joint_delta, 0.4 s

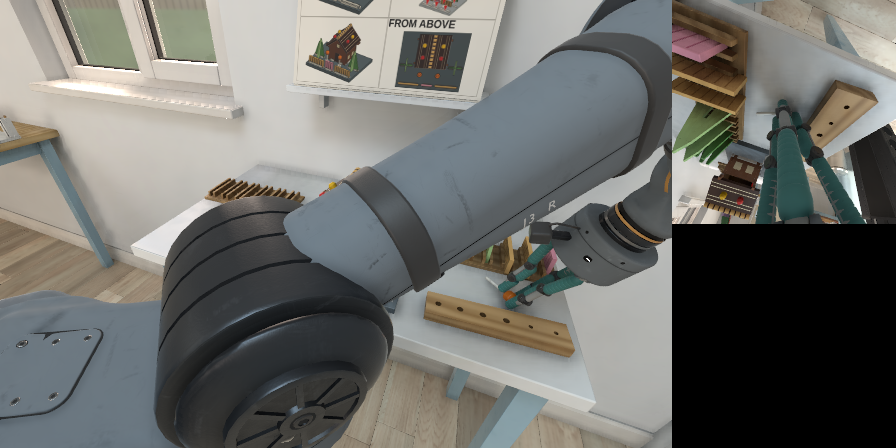R joints 60 -14 58 70 6 71 -50, 521 -372 841, 20 34 -92, -46 -80 -39, 20. Torso joints 733. Base. Camera 48 -207 1248, 77 29 -56, 36 -93 1

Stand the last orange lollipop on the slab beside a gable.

R496504492492486522511496 B500500500
